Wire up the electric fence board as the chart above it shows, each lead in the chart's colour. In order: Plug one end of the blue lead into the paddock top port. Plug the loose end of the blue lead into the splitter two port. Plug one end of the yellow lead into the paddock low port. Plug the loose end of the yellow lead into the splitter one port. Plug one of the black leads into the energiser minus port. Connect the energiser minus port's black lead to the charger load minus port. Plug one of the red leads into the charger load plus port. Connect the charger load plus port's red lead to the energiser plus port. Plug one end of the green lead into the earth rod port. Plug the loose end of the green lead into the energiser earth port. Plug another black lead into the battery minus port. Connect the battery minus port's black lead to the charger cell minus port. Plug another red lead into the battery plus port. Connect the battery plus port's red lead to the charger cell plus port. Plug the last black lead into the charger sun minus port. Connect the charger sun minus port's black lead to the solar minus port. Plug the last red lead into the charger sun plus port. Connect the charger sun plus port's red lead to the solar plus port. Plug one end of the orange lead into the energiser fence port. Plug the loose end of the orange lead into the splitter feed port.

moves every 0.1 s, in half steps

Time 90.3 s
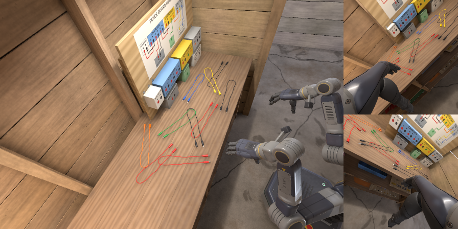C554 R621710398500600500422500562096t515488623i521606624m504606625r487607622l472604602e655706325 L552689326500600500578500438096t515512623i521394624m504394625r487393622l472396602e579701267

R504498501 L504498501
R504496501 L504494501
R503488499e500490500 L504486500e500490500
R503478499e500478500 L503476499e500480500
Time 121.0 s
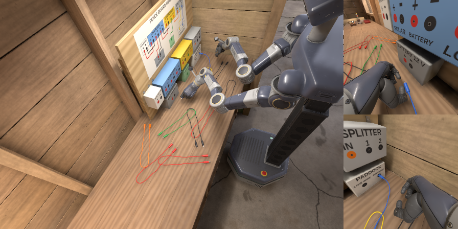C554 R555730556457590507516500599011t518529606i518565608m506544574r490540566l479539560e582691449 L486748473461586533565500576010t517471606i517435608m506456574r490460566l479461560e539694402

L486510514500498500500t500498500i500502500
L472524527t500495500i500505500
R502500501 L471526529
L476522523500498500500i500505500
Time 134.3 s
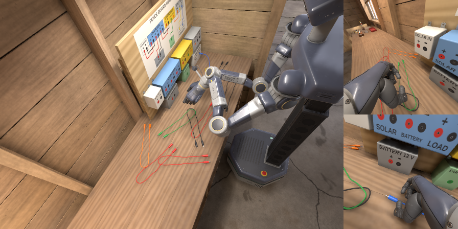C554 R503752468482593468412500548011t518529606i518565608m506544574r490540566l479539560e609719448 L494714431468590529568500573010t517471606i518434608m506456574r490460566l479461560e532688361

R492522484506496496500
R500520496
R502518501
R504516501
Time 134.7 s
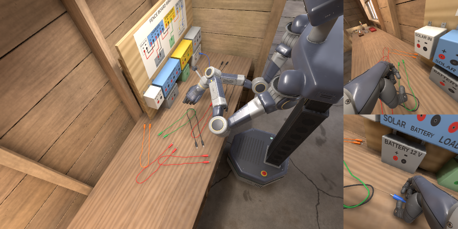C554 R501757465484594470412500547011t518529606i518565608m506544574r490540566l479539560e608718448 L494714431468590529568500573010t517471606i518434608m506456574r490460566l479461560e532688361

R504514501
R502510501
R502506501
hold
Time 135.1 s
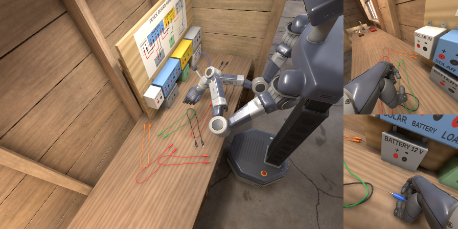C554 R501759466484594470412500547011t518529606i518565608m506544574r490540566l479539560e608719448 L494713431468590529568500573010t517471606i518434608m506456574r490460566l479461560e532688361

hold
Rt499505500i500495500
hold
R504500500
Rt500502500i501495500
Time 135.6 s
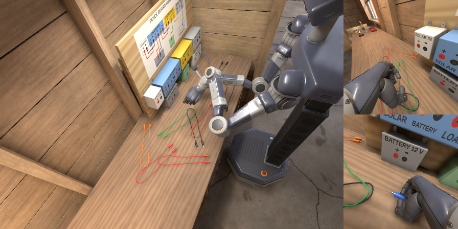C554 R501759465484594470412500547004t517533606i518561608m506544574r490540566l479539560e608719448 L494714431468590529568500573010t517471606i518434608m506456574r490460566l479461560e532688361

Ri501495500
Rt500502500i501495500
Rt500501499i500498498r500500499l500500499
Rt501506497i501495496m500500497r500500497l500500497
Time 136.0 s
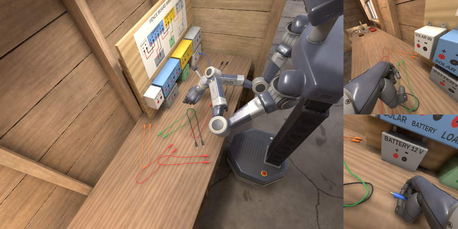C554 R501759466484594470412500547002t517533606i519558608m506544574r490540566l479539559e608719448 L494714431468590529568500573010t517471606i518434608m506456574r490460566l479461560e532688361

Rt501510495i501491494l501500497
Rt501507497i501494497m500500497r500500497
Rt501504499i501496499m500500497r500500497l501501497
Rm500500497
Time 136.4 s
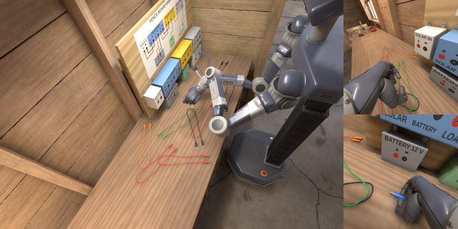C554 R501760465484594470412500547001t518534606i519557607m507544569r491540562l479540556e608719448 L494714431468590529568500573010t517471606i518434608m506456574r490460566l479461560e532688361

Rm500500497r500500497
Rt500504498m500500497r500500497l500500498
hold
R502496501m500500497r499501497l500500498
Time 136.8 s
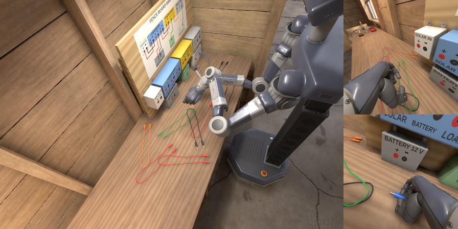C554 R501760465484594470412500547001t518534606i519557607m507544566r491540559l479540553e608719448 L494714431468590529568500573010t517471606i518434608m506456574r490460566l479461560e532688361

R502490501
R502480501
R502468501m500501498r500501499l500501499
R504454501
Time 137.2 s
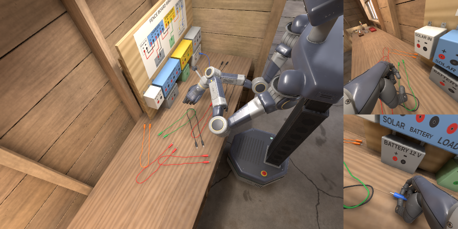C554 R501755466484594470412500547001t518534606i519557608m507544563r490541557l478541552e608718448 L494714431468590529568500573010t517471606i518434608m506456574r490460566l479461560e532688361

R505440504499502502500
R510420513497504503500r500502499l500501499e486486488
R520400525491508505500e484484487
R528386537486512507500e481484493
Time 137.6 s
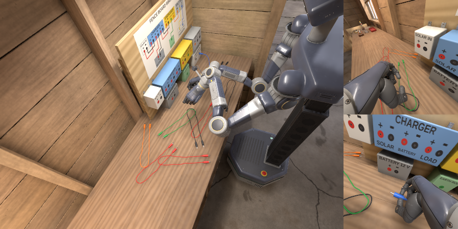C554 R504736469479592467414499551002t518534606i519557608m507545563r490543556l478542551e606716446 L494714431468590529568500573010t517471606i518434608m506456574r490460566l479461560e532688361

R532384543483512510500t501506497i501494497e475480497
R535384547483512510500t501507496i501493496e469476496
R535384547485514511500t501508496i501492496e462470498
R536386549485516511500t501509495i501491495e458464502
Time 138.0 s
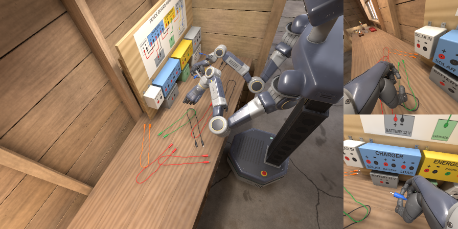C554 R510711479468585459420499560001t518535605i519557607m507545563r490543556l478542551e600711445 L494714431468590529568500573010t517471606i518434608m506456574r490460566l479461560e532688361

R540392557485518509500t502510495i502490495e456460508
R545406570487522510500e458462513
R552430586490528509500t501511495i502489495e466474521
R557456599493532506500t501510496i501490495e472484526
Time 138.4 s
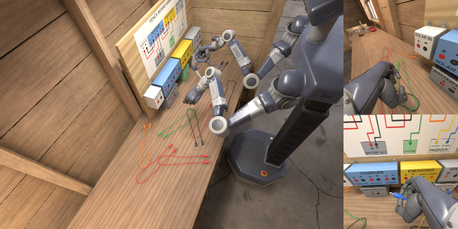C554 R520692495455579459433500574001t518535605i520556608m507545563r490543556l478542551e592704447 L494714431468590529568500573010t517471606i518434608m506456574r490460566l479461560e532688361

R560480608497536503500t501509496i500491495e482492529
R561494611499538502500t501505498i500494497e487498532
R561498611499540502500i499495498e488498534
R559500610499540502500e488498536
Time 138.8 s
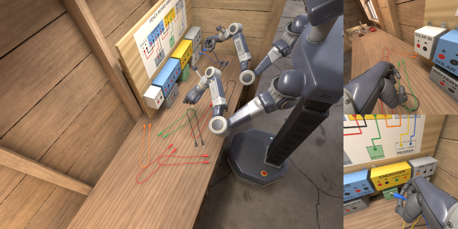C554 R532691520443578473456500590001t518534606i518557608m507545563r490543556l478542551e589703454 L494714431468590529568500573010t517471606i518434608m506456574r490460566l479461560e532688361

R559500610499538502500e486494540
R559500610500538500500
R559502610501540498500
R555508609501544496500i501495497
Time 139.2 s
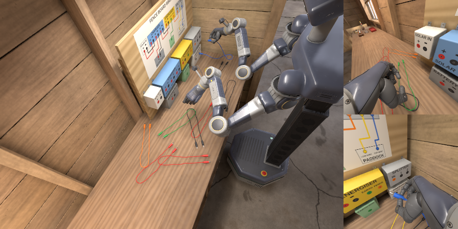C554 R544692545438578490485500599001t518534606i518557608m507545563r490543556l478542551e585702463 L494713431468590529568500573010t517471606i518434608m506456574r490460566l479461560e532688361

R552516607502546490500t501506497i501494496
R544526604500548483500t501508496i501493495
R536534597500548478500t502509495i502492495e490486535
R524542590497546475500t502510495i502491495
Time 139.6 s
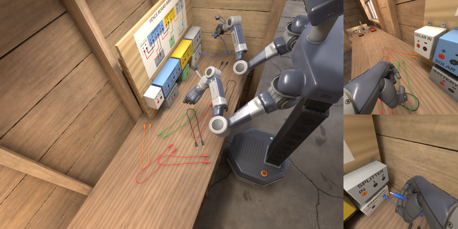C554 R553698568449585510520500598001t518535606i519557608m507545563r490543556l478542551e584700472 L494714431468590529568500573010t517471606i518434608m506456574r490460566l479461560e532688361

R503550588495544474500t502511495i502490495
R480552582496538479500
R451548562498524488500i501489494
R438536542499512497500
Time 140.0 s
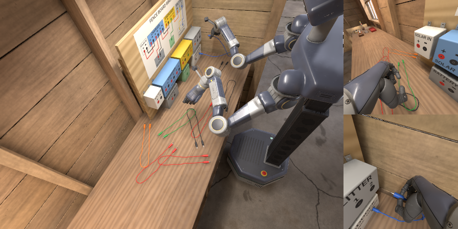C554 R546709584463591517542500591001t518535606i518556608m507545563r490543556l478542551e582695482 L494714431468590529568500573010t517471606i518434608m506456574r490460566l479461560e532688361

R443524524
R457514515502502501500
R475506509i502490495
R487502506t501507497i502494497
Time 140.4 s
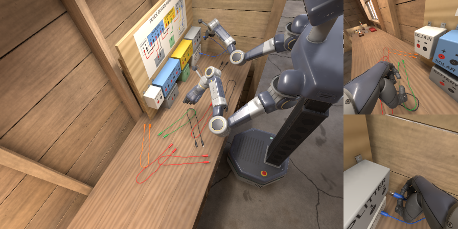C554 R538712588464591518543499590001t518535606i518556608m507545563r490543556l478542551e581692488 L494713431468590529568500573010t517471606i518434608m506456574r490460566l479461560e532688361

R495500502t501505498i501495498
hold
R501500498i500495497
hold
